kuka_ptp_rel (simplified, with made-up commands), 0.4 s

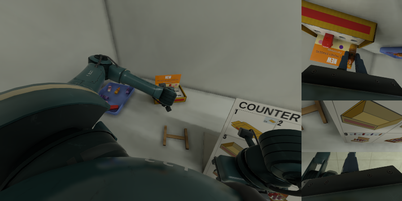R joints 98 28 -98 134 -88 82 -107, 269 -68 91, 0 0 -100, 54 -84 0, 0. L joints 82 54 -105 120 -160 104 -61, 492 342 89, 60 64 -48, -74 67 -4, 20. Torso joints 330. Base. Head 42 44. Camera 91 55 462, 54 48 -69, 67 -74 0

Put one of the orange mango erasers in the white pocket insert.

R: GRIP(0.3)
L: PTP_REL {A1 0.43, A2 2.68, A3 2.42, A4 -6.46, A5 7.56, A6 -10.37, A7 -5.85}
L: GRIP(9.7)
